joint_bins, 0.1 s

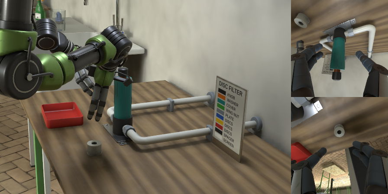R joints -18 -19 116 35 -75 143, 316 -52 140, -22 13 -97, -53 -85 1, 66, tips 0 -42 145, 12 41 146, -12 41 146. L joints -25 -29 121 -35 -50 -84, 406 92 167, 44 -44 -79, 71 71 0, 84, tips 0 51 145, 12 -50 147, -12 -50 147. Torso joints 733. Base. Camera -310 -1112 594, 58 75 -32, 80 -60 3

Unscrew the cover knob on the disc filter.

128 131 139 127 117 136 133 128 128 128 128 128 128 128 128 128 128 128 128 128 128 128 171 128 128 128 128 128 128 128 128 128 128 128 128 128
